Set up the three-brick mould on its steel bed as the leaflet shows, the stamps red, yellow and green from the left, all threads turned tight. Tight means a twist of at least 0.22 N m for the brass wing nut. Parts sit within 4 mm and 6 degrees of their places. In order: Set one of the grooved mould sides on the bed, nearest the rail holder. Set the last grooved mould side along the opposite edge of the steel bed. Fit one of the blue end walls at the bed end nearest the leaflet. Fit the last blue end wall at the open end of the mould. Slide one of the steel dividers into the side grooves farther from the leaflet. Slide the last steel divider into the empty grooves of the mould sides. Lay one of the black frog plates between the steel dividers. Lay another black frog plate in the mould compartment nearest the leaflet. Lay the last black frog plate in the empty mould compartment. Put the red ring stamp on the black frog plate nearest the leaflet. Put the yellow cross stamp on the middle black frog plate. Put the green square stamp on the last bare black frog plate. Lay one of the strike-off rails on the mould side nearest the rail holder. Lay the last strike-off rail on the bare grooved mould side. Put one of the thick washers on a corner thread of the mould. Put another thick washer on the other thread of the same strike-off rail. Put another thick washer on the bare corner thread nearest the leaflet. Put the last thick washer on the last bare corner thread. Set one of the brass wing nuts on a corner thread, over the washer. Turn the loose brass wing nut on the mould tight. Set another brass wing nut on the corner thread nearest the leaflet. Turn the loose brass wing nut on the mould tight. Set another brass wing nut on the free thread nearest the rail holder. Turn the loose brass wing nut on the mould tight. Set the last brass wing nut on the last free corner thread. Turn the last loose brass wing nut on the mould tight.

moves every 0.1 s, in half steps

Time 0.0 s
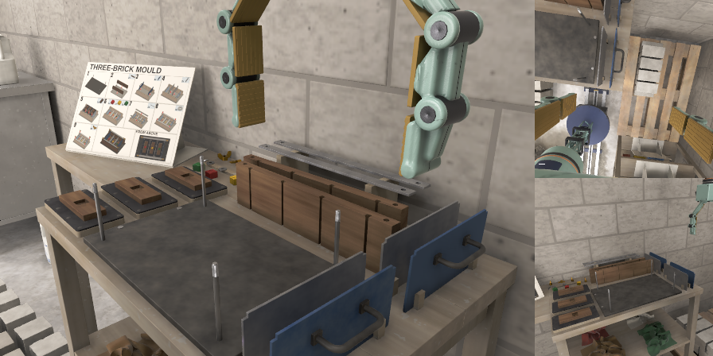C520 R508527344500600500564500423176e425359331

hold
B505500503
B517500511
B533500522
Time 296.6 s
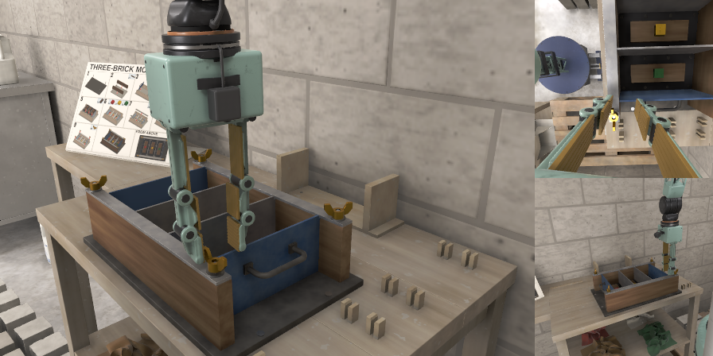C520 R481572392501600499586500551048e431382368

R551502532503486503500
R551500509504486501500
R541500479503484500500
R534500458501484499500
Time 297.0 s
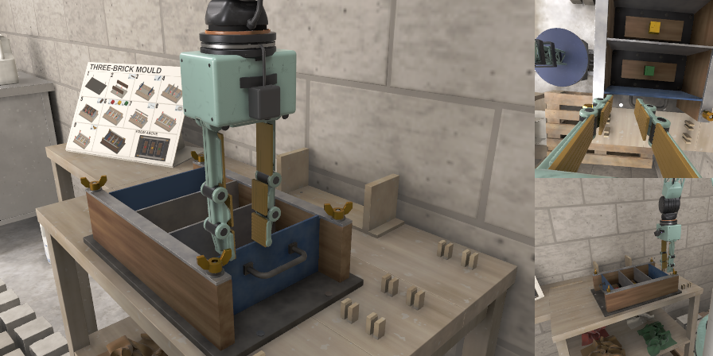C520 R490572392499600499580501561048e437385369

R536500454501484499500
R526500455501484499500
R500500455500484497500
R469500457499484499500
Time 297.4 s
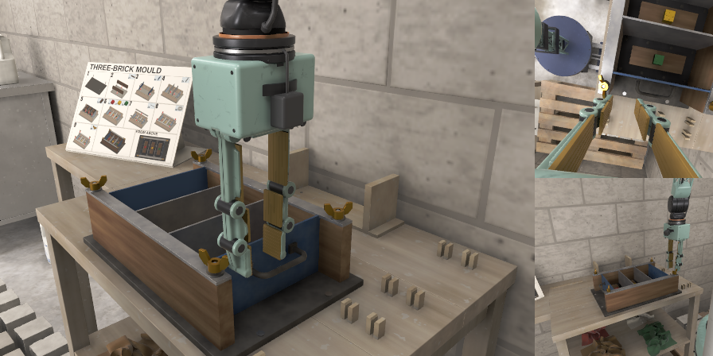C520 R493572383500600501572499569048e440385362

R451500467497484497500
R446500485497484500500
R449500517497484500500
R452500536499484501500
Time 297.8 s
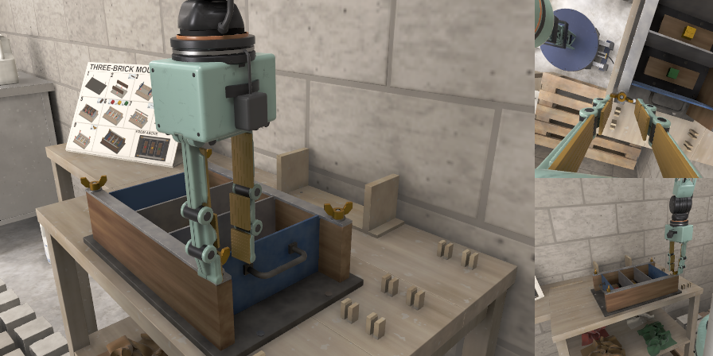C520 R484572381501600501565499576048e434382361

R449500545499484501500
R456500543500484503500
R481500549500484503500
R509500552500484503500
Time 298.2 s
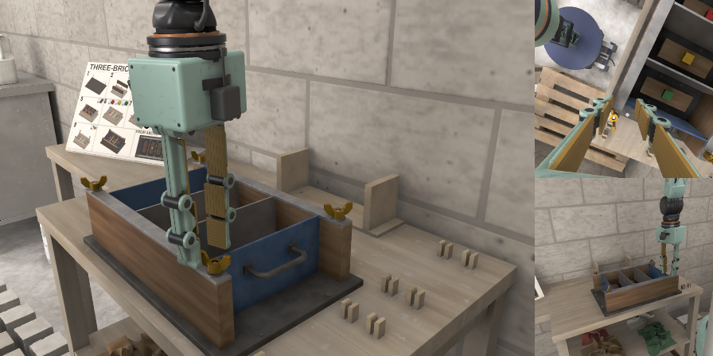C520 R476573392501600499554500584048e430382368

R531500548503484503500
R544500530503484503500
R550502499503484500500
R550500479503484500500
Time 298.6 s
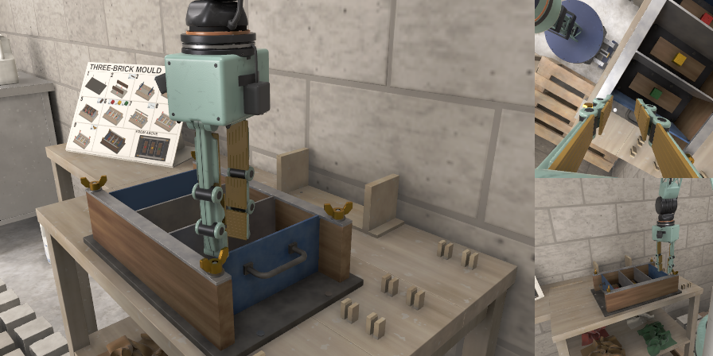C520 R485573396500600499544501590048e434384371

R551500472503484500500
R544500471501484499500
R520502461500484497500
R492500449500484497500
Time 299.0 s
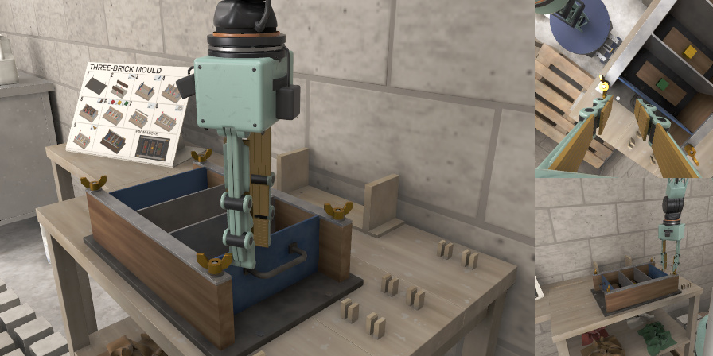C520 R491573389499600501533500594048e439386366

R474500450500484497500
R458500466499484499500
R446500491497484500500
R450500507497488500500
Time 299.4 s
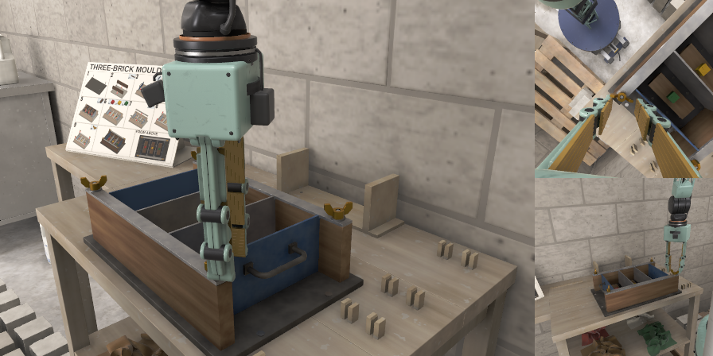C520 R483573384501600501523499597048e435383362

R469502500
R487502490499498501500
hold
hold
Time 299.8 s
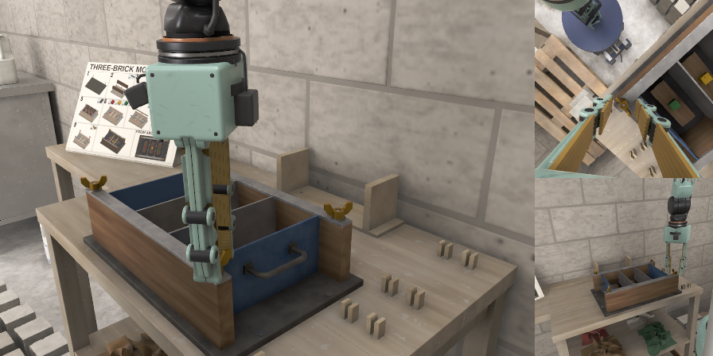C520 R480573383501600500521500598048e433382363

hold
R501500499500500500460
hold
hold
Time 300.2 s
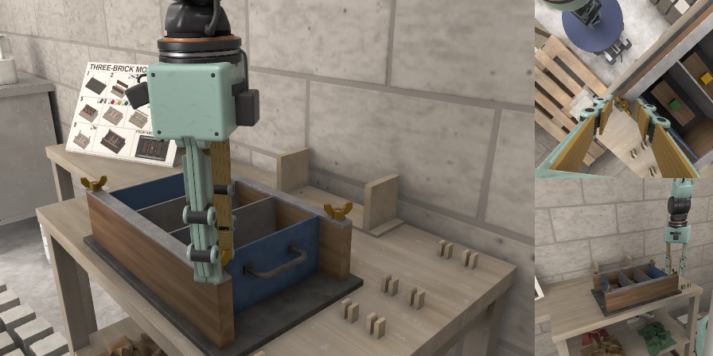C520 R480573382501600500521500598047e433382363

hold
hold
R500500500
hold
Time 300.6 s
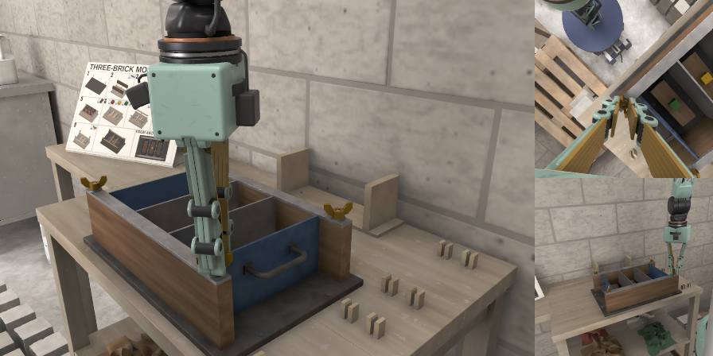C520 R480573382500600500521500598017e433382363

hold
R500500500500504500500
R500500500500528500500
R500500500500556500500
R500500500500572500500
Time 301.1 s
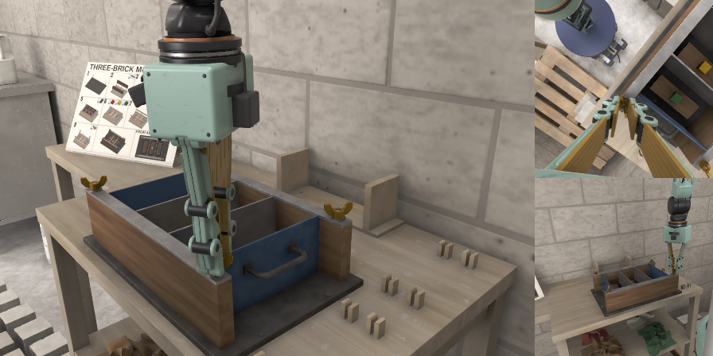C520 R480573382500600500539500592016e433382363

R500500500500576500500
R500500500500578500500
R500500500500576500500
R501500501500576500500
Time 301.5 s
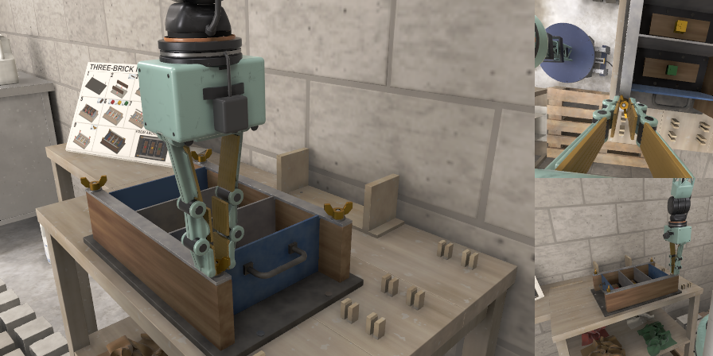C520 R480573382500600500581500558016e433382363

R501500501500576500500
R501500501500576500500
R501500501500576500500
R501500501501576499500
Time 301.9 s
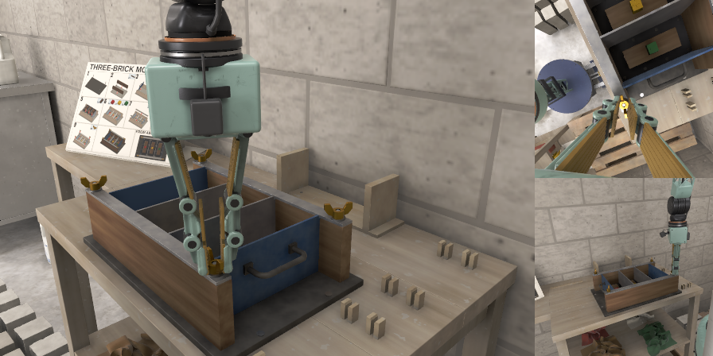C520 R480573382500600499600500507016e433382363

R501500501501576499500
R501500501500578500500
R501500501500578500500
R501500501501576499500
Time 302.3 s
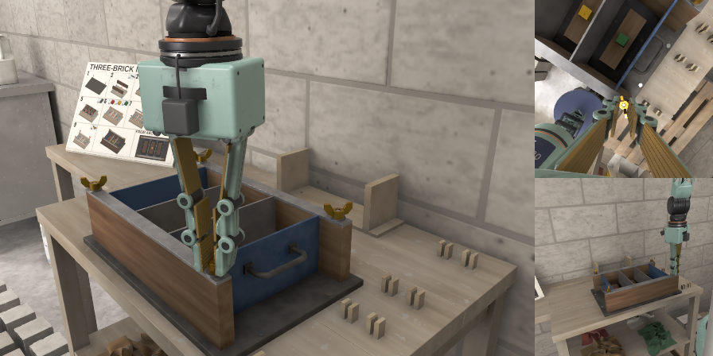C520 R480573382500600499588500453016e433382363

R501500501501576499500
R501498501501576499500
R503498500501576499500
R503498500501576499500
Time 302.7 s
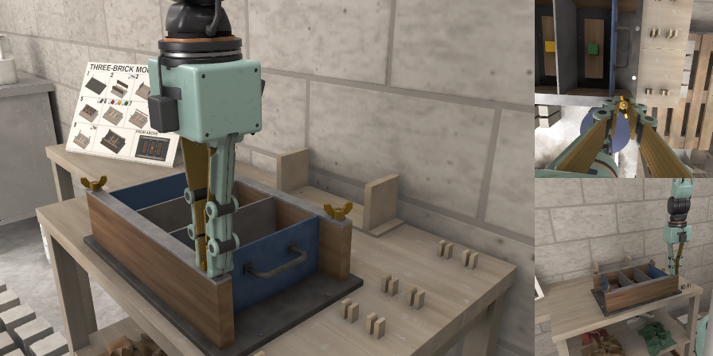C520 R480573382500600500552500415017e433382363

R503498500500574500500
R503498500500552500500
hold
hold
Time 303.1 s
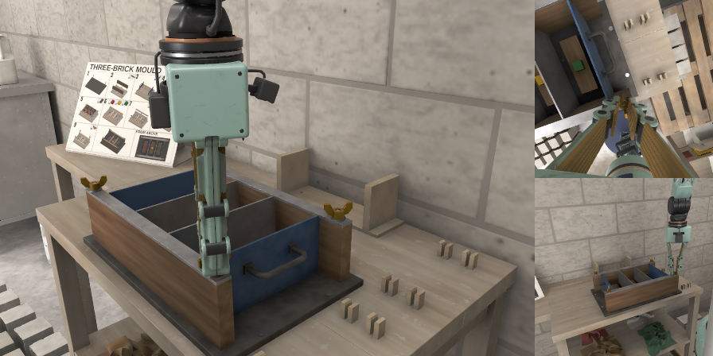C520 R480573382500600500520500402017e433382363

R500500500500500500500
hold
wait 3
R500500500500516500500
R500500500500528500500
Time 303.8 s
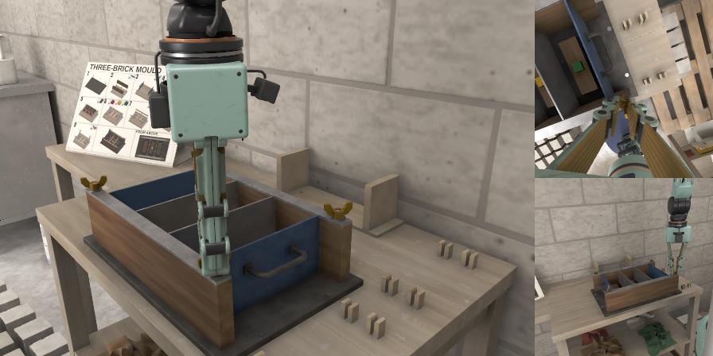C520 R480573382500600500516500401017e433382363

R500500500500524500500
hold
R500500500500508500500
hold
hold
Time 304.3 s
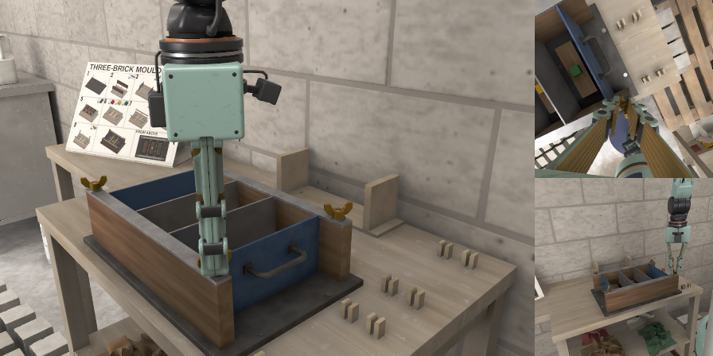C520 R480573382500600500510500401017e433382363

R500500500500506500517
hold
hold
hold
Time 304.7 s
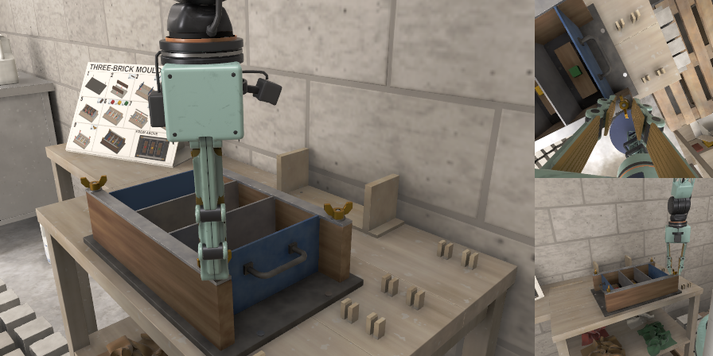C520 R480573382500600500508500400034e433382363

hold
hold
R500486500
R500468500
R501438496
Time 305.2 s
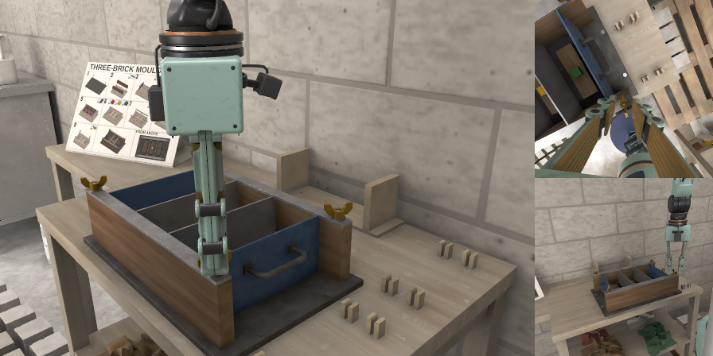C520 R480570383500600500508500400034e431381362

R506416492500500500518
R516400479
R527398468499500501539
R534408458
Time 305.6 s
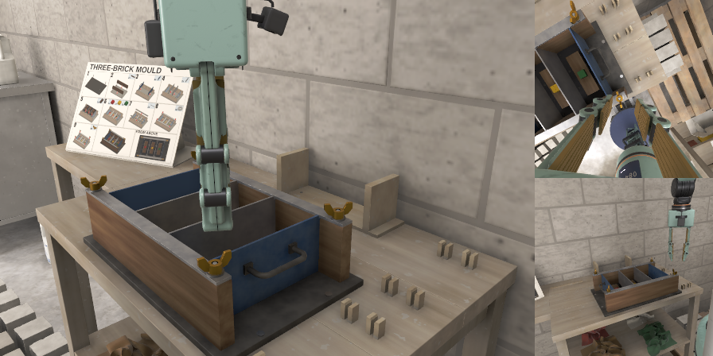C520 R483551379500600500508500400055e415373353

R537422455499500501525
R531444463
R523466475
R511486489
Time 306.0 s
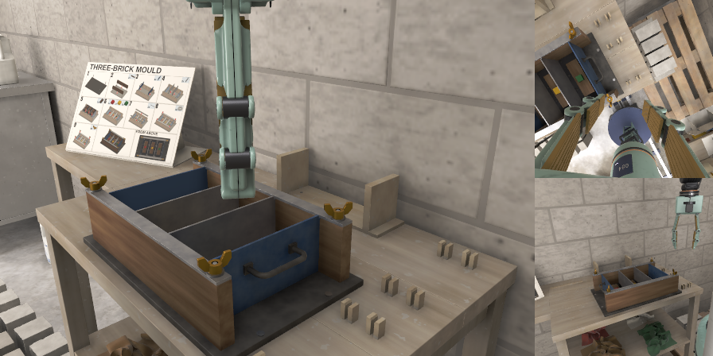C520 R489539371500600501507501400080e409371347

R504496496
hold
hold
hold
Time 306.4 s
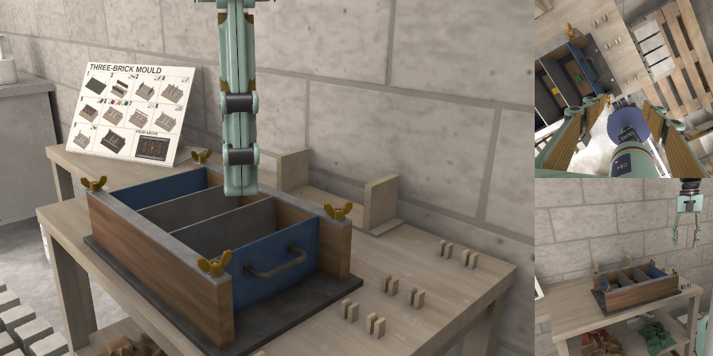C520 R490538371500600500508500400080e409371347

hold
hold
hold
hold
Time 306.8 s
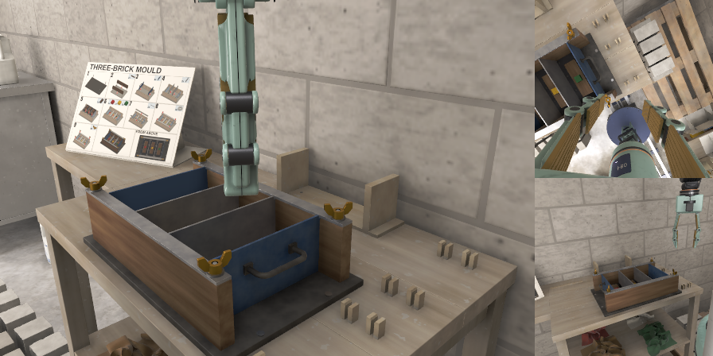C520 R490538371500600500508500400080e409371347

hold
hold
hold
hold
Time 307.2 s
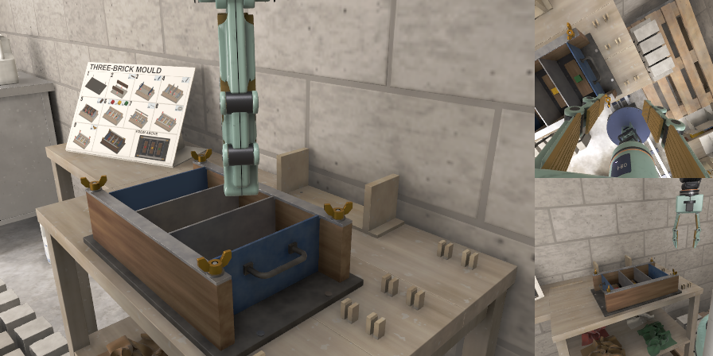C520 R490538371500600500508500400080e409371347

done
